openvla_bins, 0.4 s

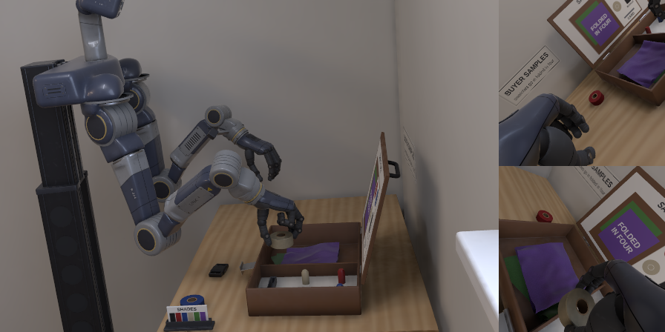R 76 169 1582, 17 94 28, 89 -27 37, 49, tips 15 13 124, 23 76 125, 6 78 125, -10 43 56, -22 42 51. L 47 32 1962, 25 95 17, -85 13 50, 20, tips 15 -29 124, 21 -65 125, 4 -64 125, -12 -65 121, -27 -67 109. Base. Camera 696, -10 -96 -25

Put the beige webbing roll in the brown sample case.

166 162 100 131 157 136 90 128 128 128 128 128 128 128 128 128 128 128 128 128 128 128 128 128 128 128 128 128 55 128 128 128 128 128 128 128 128 128 128 128 128 128 128 128 128 128 128
